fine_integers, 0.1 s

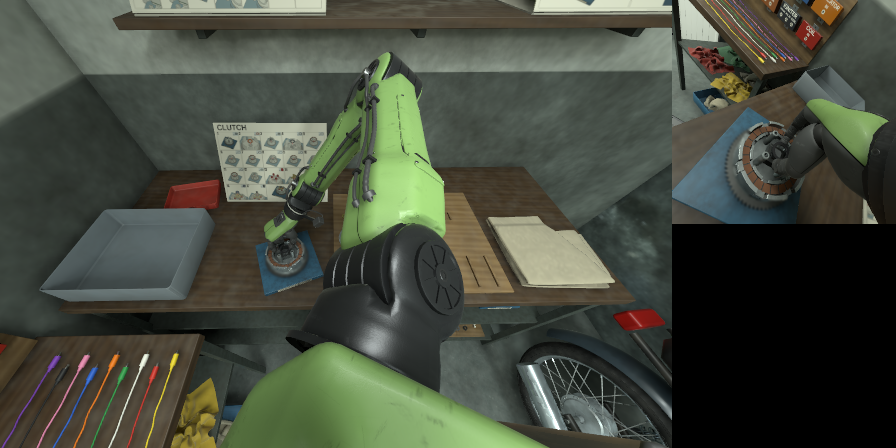R 380 -342 90, 0 0 -100, 70 71 0, 15, tips 15 25 124, 15 67 126, 7 44 67, -10 41 60. Base. Head -66 52. Camera 80 -69 688, 25 -56 -79, -91 -41 0
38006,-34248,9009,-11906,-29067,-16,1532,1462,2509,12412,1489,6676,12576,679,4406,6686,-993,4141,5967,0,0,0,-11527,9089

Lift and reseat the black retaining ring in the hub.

38105,-34249,8487,-11908,-29065,-16,65,1462,2790,12373,1514,6312,12484,678,4407,7033,-995,4074,6212,2,0,2,-11523,9089
